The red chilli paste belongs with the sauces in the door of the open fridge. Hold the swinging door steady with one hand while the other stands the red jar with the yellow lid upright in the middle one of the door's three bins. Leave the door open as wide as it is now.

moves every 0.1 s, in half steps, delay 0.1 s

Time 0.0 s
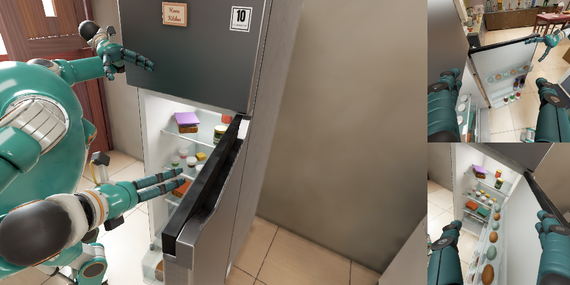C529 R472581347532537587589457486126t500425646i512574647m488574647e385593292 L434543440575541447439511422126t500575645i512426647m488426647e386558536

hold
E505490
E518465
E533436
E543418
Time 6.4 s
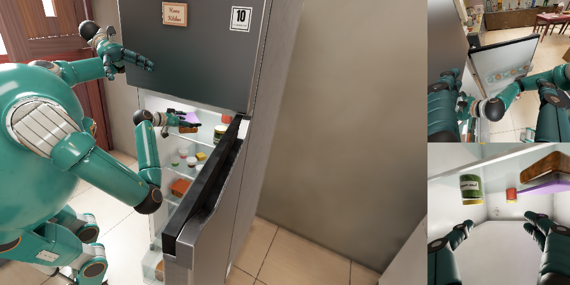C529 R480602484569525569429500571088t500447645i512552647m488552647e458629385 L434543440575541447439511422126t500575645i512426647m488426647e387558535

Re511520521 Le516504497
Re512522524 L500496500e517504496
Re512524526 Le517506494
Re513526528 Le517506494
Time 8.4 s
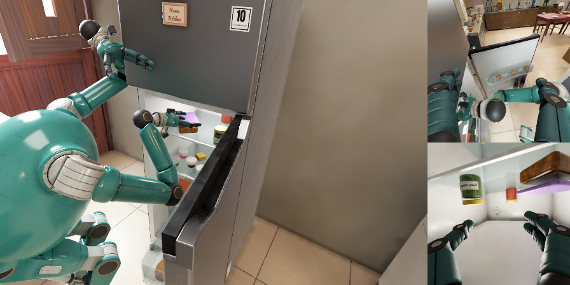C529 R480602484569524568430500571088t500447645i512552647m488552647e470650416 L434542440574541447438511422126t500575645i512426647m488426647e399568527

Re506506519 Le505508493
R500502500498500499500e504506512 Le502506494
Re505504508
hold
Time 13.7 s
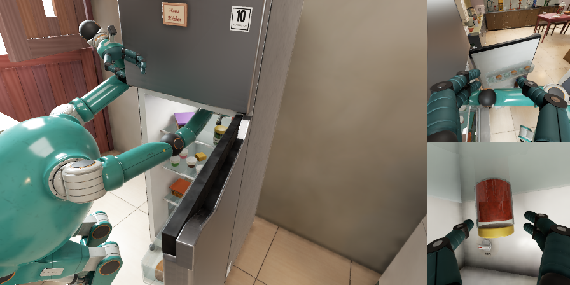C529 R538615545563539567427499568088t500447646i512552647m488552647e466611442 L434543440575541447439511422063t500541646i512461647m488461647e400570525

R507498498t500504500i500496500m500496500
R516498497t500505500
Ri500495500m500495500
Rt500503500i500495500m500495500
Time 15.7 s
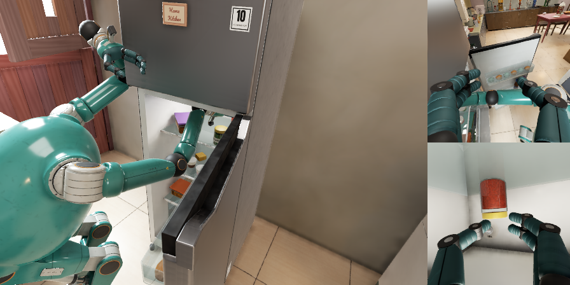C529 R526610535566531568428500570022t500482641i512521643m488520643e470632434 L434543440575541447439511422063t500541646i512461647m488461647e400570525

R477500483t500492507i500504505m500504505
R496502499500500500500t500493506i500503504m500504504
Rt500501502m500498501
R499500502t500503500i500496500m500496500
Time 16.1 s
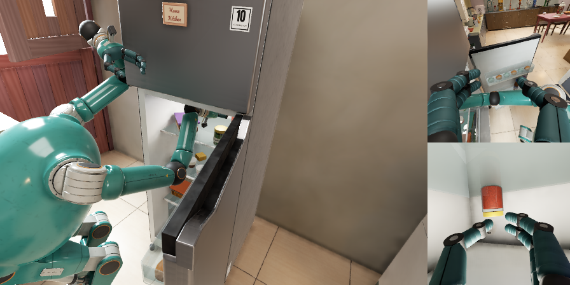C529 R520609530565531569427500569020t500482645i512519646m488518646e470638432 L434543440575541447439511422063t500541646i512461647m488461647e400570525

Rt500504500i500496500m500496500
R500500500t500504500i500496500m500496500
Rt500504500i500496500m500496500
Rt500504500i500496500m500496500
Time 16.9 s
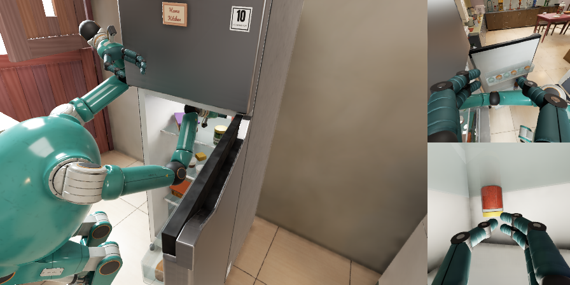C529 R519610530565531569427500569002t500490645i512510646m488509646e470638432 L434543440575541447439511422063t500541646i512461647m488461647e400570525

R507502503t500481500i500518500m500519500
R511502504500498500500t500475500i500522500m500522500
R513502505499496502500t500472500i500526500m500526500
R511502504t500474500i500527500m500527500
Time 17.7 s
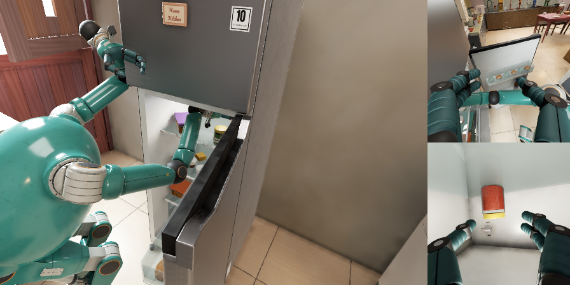C529 R523610532563532570426500567081t500450646i512548647m488548647e471636432 L434543440575541447439511422063t500541646i512461647m488461647e400570525

R511502504499496502500
R513502505
R513502505500498500500
R511502504499498502500
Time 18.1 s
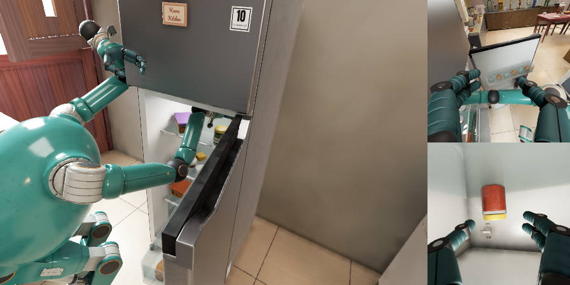C529 R526611533562533572424500565083t500449645i512550647m488549647e472634432 L434543440575541448439511422063t500541646i512461647m488461647e400570525

R511502506
R511502506498498499500
R511502506498496499500
R511502504
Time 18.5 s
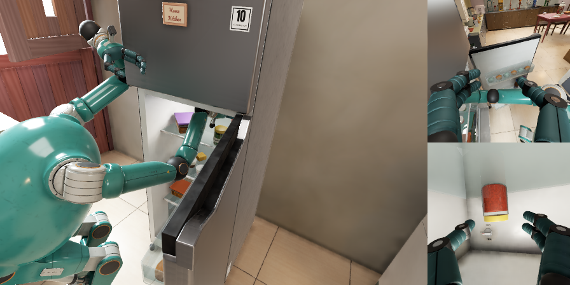C529 R528611534561534572423500564083t500449645i512550647m488549647e473632432 L434543440575541447439511422063t500541646i512461647m488461647e400570525

R511502504499498502500
R511502506499498502500
R512502507500496500500
R514502507
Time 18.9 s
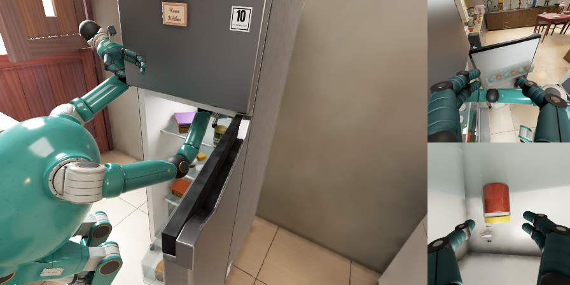C529 R531612535559535573422500563083t500449645i512550647m488549647e473630432 L434543440575541447439511422063t500541646i512461647m488461647e400570525

R516504508499498502500
R517504513499498502500
R521506518497498501500
R523506525
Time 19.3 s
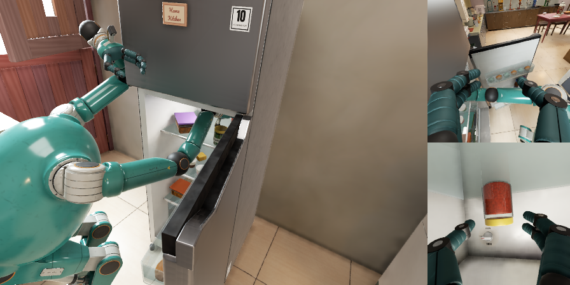C529 R534612537557535574421500561083t500449645i512550647m488549647e473627433 L434543440575541448439511422063t500541646i512461647m488461647e400570525

R524508533500498500500
R523508534
R520506527
R511504517
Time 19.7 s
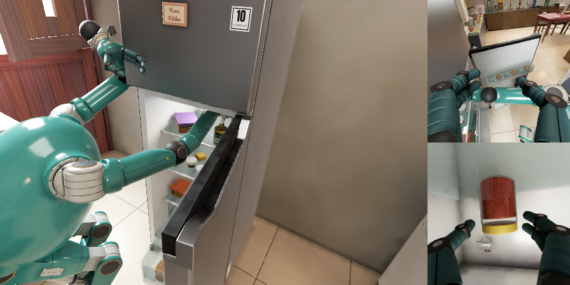C529 R541614544556536574420500560083t500449645i512550647m488549647e469612440 L434543440575541448439511422063t500541646i512461647m488461647e400570525

hold
hold
hold
R500504496t500505500i500496500m500497500
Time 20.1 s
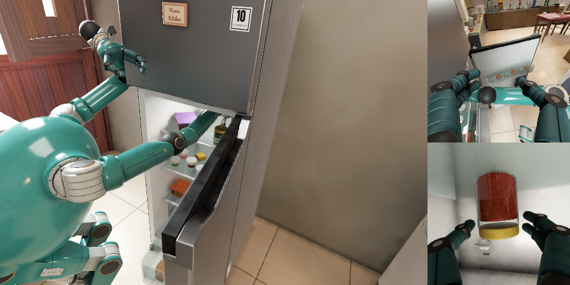C529 R541614545556536574420500560083t500449645i512550647m488549647e468610441 L434543440575541447439511422063t500541646i512461647m488461647e400570525

R498504493t500507500i500495500m500495500
R498504493t500506500i500495500m500495500
Rt500502500i500495500m500495500
Ri500495500m500495500
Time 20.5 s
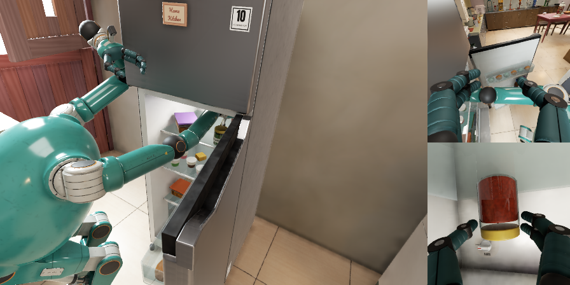C529 R541615544556536574420500560073t500455645i512545646m488545647e469614440 L434543440575541447439511422063t500541646i512461647m488461647e400570525

Rt500501500i500495500m500495500
Rt500504500i500495500m500495500
Rt500505500i500495500m500495500
Rt500505500i500501500m500495500
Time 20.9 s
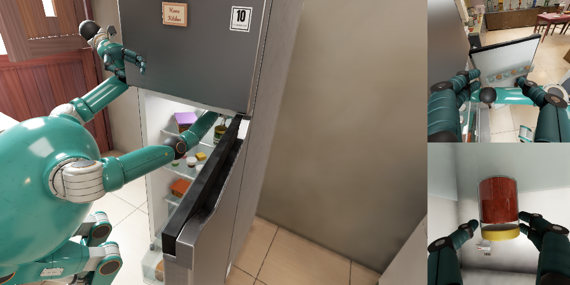C529 R541615544556536574420500560067t500456645i512541647m488540647e469613440 L434543440575541447439511422063t500541646i512461647m488461647e400570525

Rt500505500i500501500m500495500
Rt500501500i500499500m500499500
Rt500510499i500490499m500492499
R500498500t500521496i500482498m500483497
R500496500t500528493i500478496m500477495
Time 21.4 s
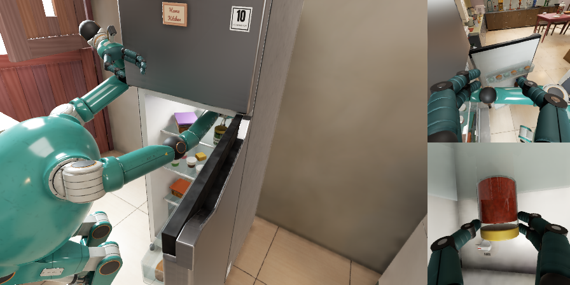C529 R541615544556536574420500560060t500461646i512539646m488537647e469613440 L434543440575541447439511422063t500541646i512461647m488461647e400570525

R498492499
R493484491t500529492i500477496m500476495
R483478483503500497500i500477495
R467470473507502494500
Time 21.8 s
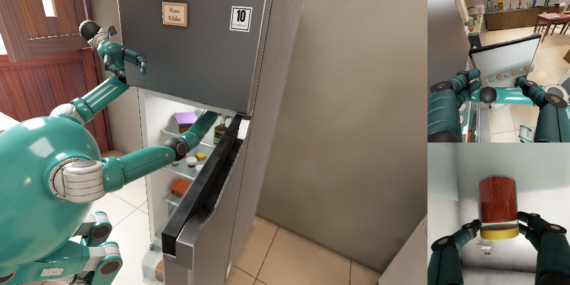C529 R540614543557536574420500561058t500462645i512538647m488536646e470615439 L434543441575541447439511422063t500541646i512461647m488461647e400570525

R451468467508502495500
R436474459508502495500
R428484454
R424492452501502498500
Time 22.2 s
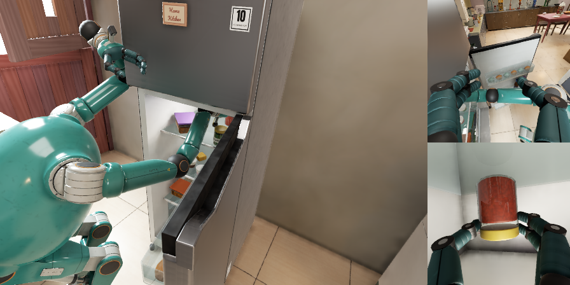C529 R529610536559530575421500562058t500462645i512538646m488536646e473630433 L434543440575541447439511422063t500541646i512461647m488461647e400570525

R424492452501504498500
R424492452501506498500
R425490449501506498500e485544490
R434484441501506496500
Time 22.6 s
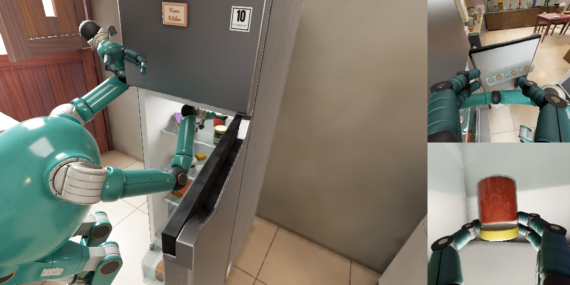C529 R512609525561530573423501564058t500462645i512538646m488536646e472641428 L434543440575541447439511422063t500541646i512461647m488461647e400570525

R446482433
R456480428500504500500
R462482426497504503500
R462486430495504502500
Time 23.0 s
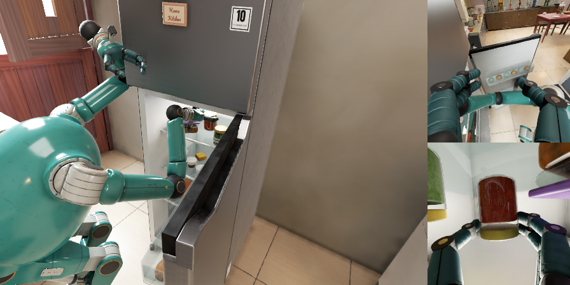C529 R501607511564529571425501566058t500462645i512538646m488536646e471648424 L434543440575541447439511422063t500541646i512461647m488461647e400570525

R460494436494504504500
R461504449495506507500
R463512461496506505500
R469514474497506503500
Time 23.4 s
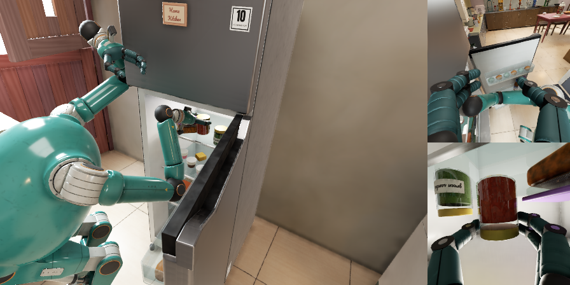C529 R492608498565534568428500569058t500462645i512538646m488536646e471651422 L434543440575541447439511422063t500541646i512461647m488461647e400570525

R478512483499504504500
R488506491
hold
R498496499
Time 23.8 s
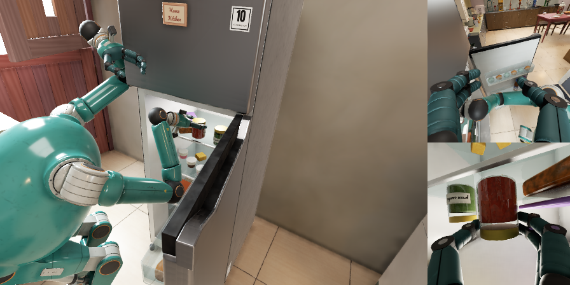C529 R489610495566536566429500571058t500462645i512538646m488536646e470653422 L434543440575541447439511422063t500541646i512461647m488461647e400570525

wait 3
R498498499
hold
Re493498497 L500502500e499498504
R500498500 Le499496504
R500498500500502500500e493494489 Le498496506
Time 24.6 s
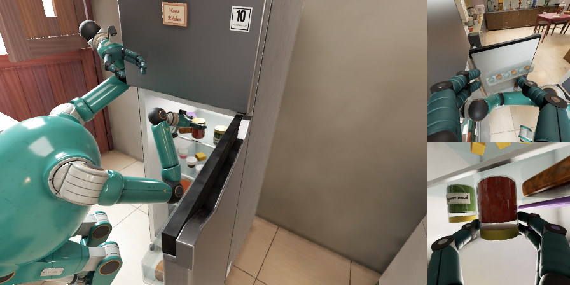C529 R489610495566536566429500570058t500462645i512538646m488536646e469652421 L434543441575541448439512422063t500541646i512461647m488461647e400570526

Re494492487 Le497496507
Re494490483 Le495494509
Re491490479 L498502499e495492509
Re489490477 Le495492509
